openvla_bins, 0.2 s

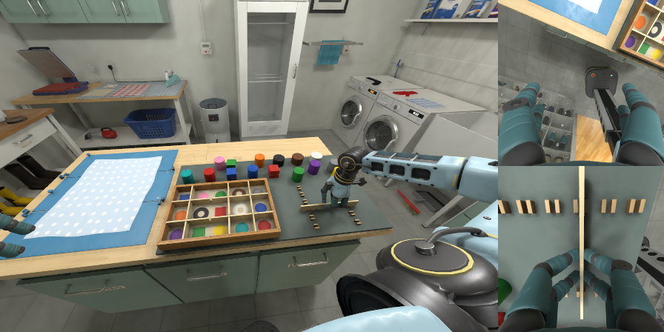R 315 145 646, 0 75 66, 11 66 -74, 0, tips 19 -7 131, 19 9 131, -19 9 131, -19 -7 131. L -403 127 223, 0 75 66, 89 -30 34, 112, tips 19 66 131, 19 -66 131, -19 -66 131, -19 66 131. Base. Head -26 41. Camera 582, 0 -75 -66

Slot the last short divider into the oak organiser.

128 125 126 128 128 128 0 128 134 122 128 120 118 128 120 118 128 136 118 128 128 128 128 128 128 255 128 128 128 128 128 128 128 128 128 128 128 128 128 128 128 128 128
